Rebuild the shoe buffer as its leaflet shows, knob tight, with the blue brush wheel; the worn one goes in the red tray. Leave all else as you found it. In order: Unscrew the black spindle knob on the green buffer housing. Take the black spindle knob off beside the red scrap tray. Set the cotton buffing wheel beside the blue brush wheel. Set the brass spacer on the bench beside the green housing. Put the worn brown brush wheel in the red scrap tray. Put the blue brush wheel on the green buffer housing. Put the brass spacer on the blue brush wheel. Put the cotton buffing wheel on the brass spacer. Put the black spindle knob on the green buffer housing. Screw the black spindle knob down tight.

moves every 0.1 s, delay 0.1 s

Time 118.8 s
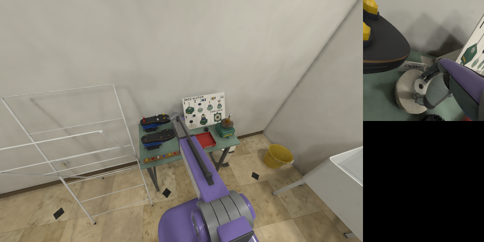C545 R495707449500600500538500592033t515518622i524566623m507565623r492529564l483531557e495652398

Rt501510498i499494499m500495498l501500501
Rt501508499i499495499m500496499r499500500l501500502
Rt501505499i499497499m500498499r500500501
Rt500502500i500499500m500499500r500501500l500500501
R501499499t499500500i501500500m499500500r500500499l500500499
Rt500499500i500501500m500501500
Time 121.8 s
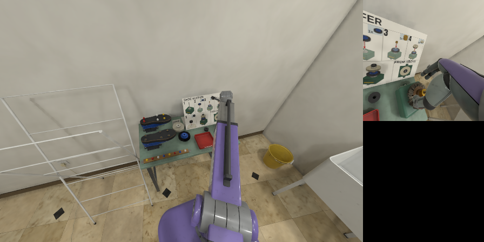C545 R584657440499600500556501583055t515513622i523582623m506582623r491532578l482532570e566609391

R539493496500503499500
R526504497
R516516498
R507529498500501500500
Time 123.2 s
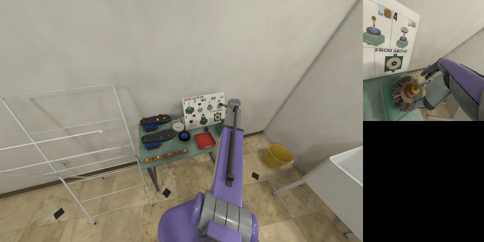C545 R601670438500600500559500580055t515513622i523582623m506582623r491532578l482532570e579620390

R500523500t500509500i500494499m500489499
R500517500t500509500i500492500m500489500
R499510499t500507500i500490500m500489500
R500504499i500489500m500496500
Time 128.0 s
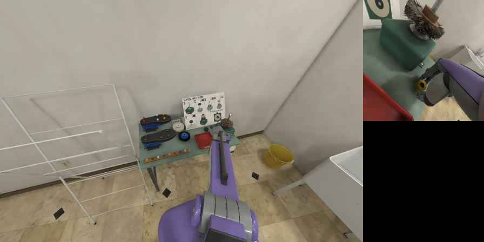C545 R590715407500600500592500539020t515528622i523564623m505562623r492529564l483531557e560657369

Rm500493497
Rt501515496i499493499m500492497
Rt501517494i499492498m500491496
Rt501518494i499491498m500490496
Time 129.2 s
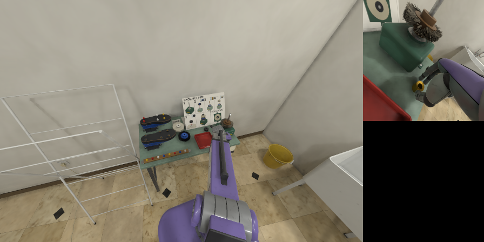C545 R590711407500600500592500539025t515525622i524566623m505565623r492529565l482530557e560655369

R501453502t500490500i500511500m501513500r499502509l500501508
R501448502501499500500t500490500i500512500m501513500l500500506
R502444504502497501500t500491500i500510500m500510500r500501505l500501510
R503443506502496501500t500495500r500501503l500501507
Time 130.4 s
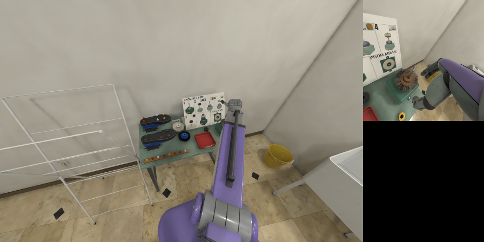C545 R596656422489599513578500562058t515511622i524584623m506584623r492532578l482532570e572610372

R513494531508484507500
R512499528507486507500
R510501523506489506500
R508502516505492504500
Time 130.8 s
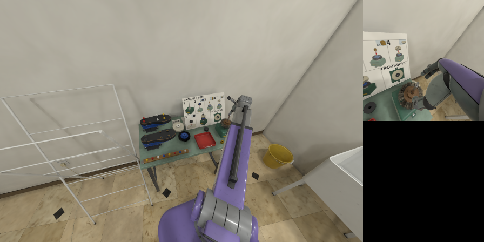C545 R600653434477595519564501577058t515511622i524584623m506584623r492532578l482532570e585609378

R505502509503495503500
R502501504
hold
hold
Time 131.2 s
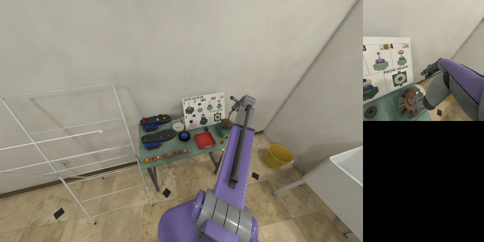C545 R602654438472594520559500580058t515511622i524584623m506584623r492532578l482532570e591610381

hold
Rt500498501i499503500m500496499
Rt500492501i497510499m499486497
Rt500485501i495515497m498468484
Rt500483499i494515496m499462474
Rt500487499i495510497m501470473
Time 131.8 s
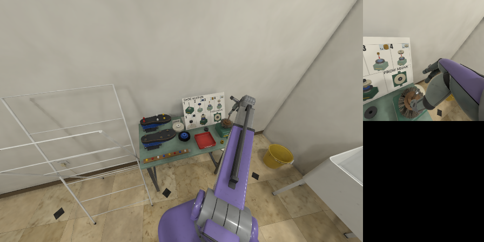C545 R602654438472594520559500580063t515500623i520596621m504560614r492532578l482532570e591610381

hold
Ri498502499m501494492
Rm501497493
R499501500t500502500i499498501
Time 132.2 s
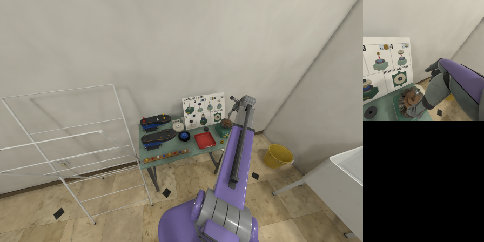C545 R602654438472594520560500580066t515490622i516603619m506538591r492532578l482532570e591610381

R499512500t500505500i500495502
R500525500t500508500i500492502m500500499
R500539499t500510500i500491503
R500549499t500511500i500491502
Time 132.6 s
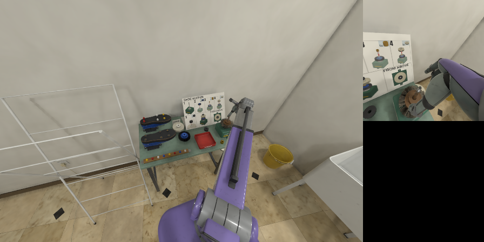C545 R602660438472594520559500580055t515496622i515597621m506536587r492532578l482532570e591614381

R499552499t500511500i500493502
R500548500t500511500i500492501
R500535499t500509500i500491501
R500522499t500507500i500490501
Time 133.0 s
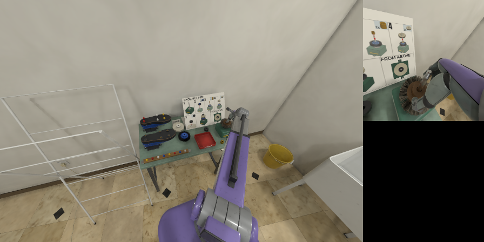C545 R602678438472594520559500580039t515508622i516588622m506536587r492532578l482532570e591630381

R500510499t500505500i500489500
R499504499t500504500i500489500
Rt500505500
Rt499507500i499495500
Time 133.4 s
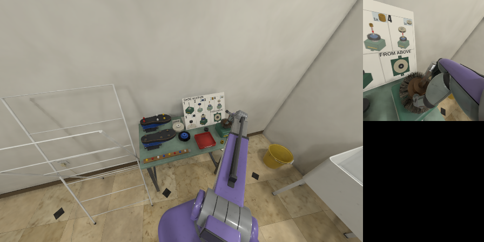C545 R602684438472594520559500580024t516516622i516573623m506536587r492532578l482532570e591635381

Rt499508500
Rt499509500i500499500
R500500500t499500499i500495499
Rt501515495i503479496m500499498r500499498l501500499
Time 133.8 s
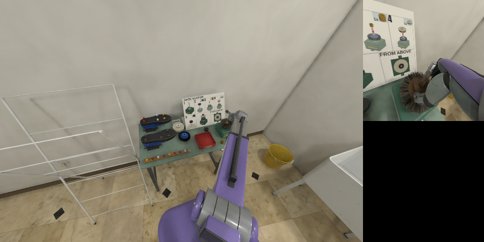C545 R602684438472594520559500580019t516520623i515572623m506536587r492532578l482532570e591635381

Rt502529489i505465489m500498496r500499496l501499496
R500498500t503535486i506463487m500498496l502499496
R500491499t502527491i503472491m500498496r500499496l502499496
R499482500t503521494i500477494m500498496r500499496l502500496
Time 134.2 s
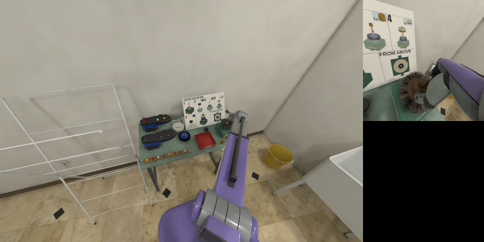C545 R602684438472594520560500580016t515521622i519568623m506535583r492531575l482532567e591635381

R500472499t503518495i500480495m500499496r500499496l501499496
R500466499m500499496r500499496l501499496
R500462499t503521494i502477494m500499496r500499496l500499496
R500462500t502524493i504475493m500499496r500499496
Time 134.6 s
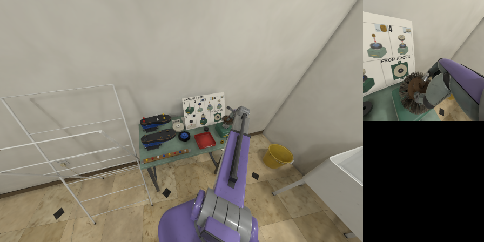C545 R602673438473594520560500580015t516520622i515568623m506533578r492529571l484530561e591628381

R499462500t503527491i505471492m500499496r500499496l500500498
R500462499t503531489i506468489m500499496r500500496l500501498
R500463499t503535486i505464486m500500496r500500496
R500464499i505464486
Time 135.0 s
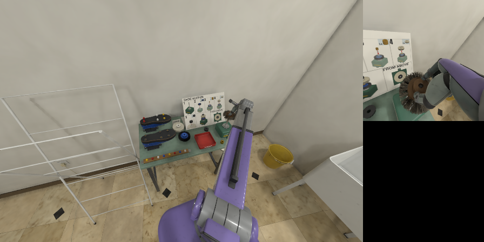C545 R602659438473594520560500580014t517520622i515568623m507532573r492529566l483531557e591616381

R499468499t503533488i506466488m500501497r500500497
R499474500
R500485500t503531489i506469490
Rt502529490i505471491
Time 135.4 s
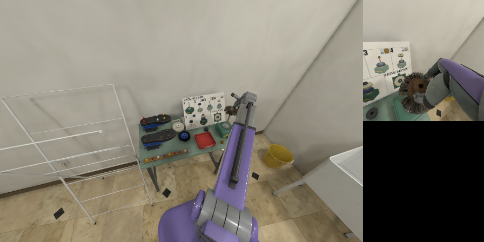C545 R602647438473594520560500580015t517520622i515567623m507533570r492529564l483531557e591605381

Rt502526491i505473492
Rt501524492i504475493
Rt501523493i503476493
R497496498500499500500
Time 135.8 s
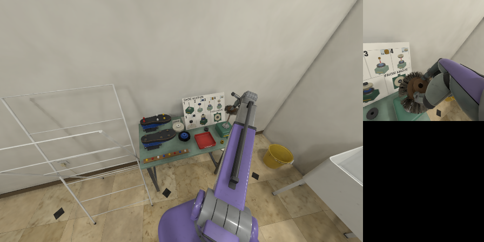C545 R602647438472594520560500580015t517520622i517568623m507533570r492529564l483531557e591604381

R492491495500497500500t502525492
R485490492500494500500t502528491i504472492
R480495488500492500500t502532489i505468489
R473502485500489500500t503534487i507465487
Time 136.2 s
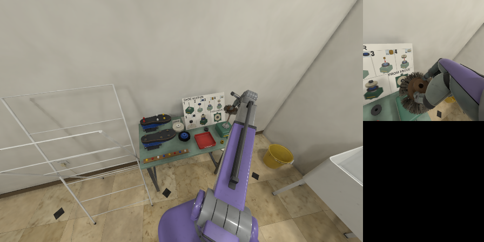C545 R599645437472594519556500583015t517520622i515568623m507533570r492529564l483531557e589603380

R466506481500486500500t503532488i506466488
R458509477500483500500t502531489i505468489
R453510474500481501500
R451514473500480501500t502530490i504469490
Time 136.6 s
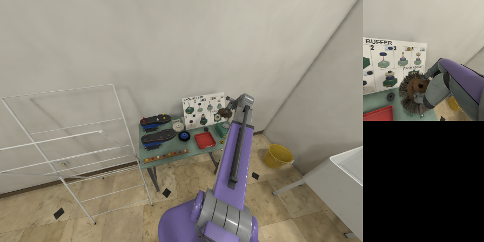C545 R587647430469594514541500591015t517520622i516567623m507533570r492529564l483531557e583604373

R451517473500480501500
R454524474500481500500t504528491i501470491
R457531476499483500500t504527491i502472491
R463540480499485501500t504524493i501476493
